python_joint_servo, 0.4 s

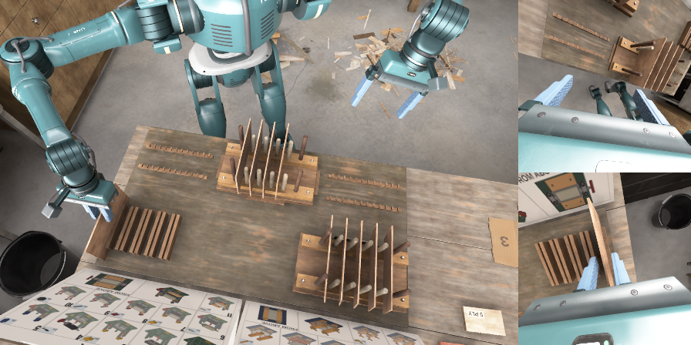R joints 113 77 -113 95 -96 80 -132, 472 -483 113, 21 -13 -97, -49 -87 0, 26. L joints 126 49 -108 90 -55 83 -163, 489 211 275, 9 -33 -94, -39 -88 27, 110. Torso joints 363. Base. Camera 841 -198 874, -42 14 -90, 32 95 0
right.servo_j([1.977, 1.339, -1.972, 1.657, -1.667, 1.391, -2.308])
right.gripper.move(0.026)
left.servo_j([2.201, 0.855, -1.889, 1.567, -0.967, 1.457, -2.838])
left.gripper.move(0.110)
torso.move(0.363)
base.move(0.000, 0.000, 0.000)

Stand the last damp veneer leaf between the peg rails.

right.servo_j([1.970, 1.340, -1.973, 1.656, -1.666, 1.382, -2.308])
right.gripper.move(0.000)
